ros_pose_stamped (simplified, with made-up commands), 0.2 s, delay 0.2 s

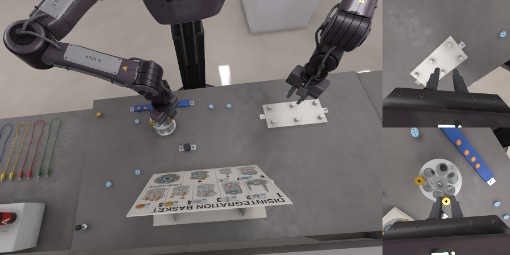R 393 -141 101, 0 0 -100, -71 70 0, 19. L 420 338 156, 0 0 -100, -77 -64 0, 30. Base. Camera 746 -42 790, -40 -2 -92, 14 99 -9
right_pose: {position: {x: 0.3931, y: -0.1407, z: 0.1011}, orientation: {x: 0.386, y: -0.923, z: 0.001, w: 0.002}}
right_gripper: {position: 0.0185}
left_pose: {position: {x: 0.4203, y: 0.3376, z: 0.1563}, orientation: {x: -0.904, y: 0.427, z: -0.001, w: 0.001}}
left_gripper: {position: 0.0299}
base: {forward: 0.0000, left: 0.0000, turn_left: 0.000}

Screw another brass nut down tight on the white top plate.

right_pose: {position: {x: 0.3936, y: -0.1402, z: 0.1005}, orientation: {x: 0.017, y: -1.000, z: 0.001, w: -0.001}}
right_gripper: {position: 0.0285}
left_pose: {position: {x: 0.4206, y: 0.3374, z: 0.1565}, orientation: {x: -0.904, y: 0.427, z: -0.001, w: 0.001}}
base: {forward: 0.0001, left: -0.0001, turn_left: 0.000}
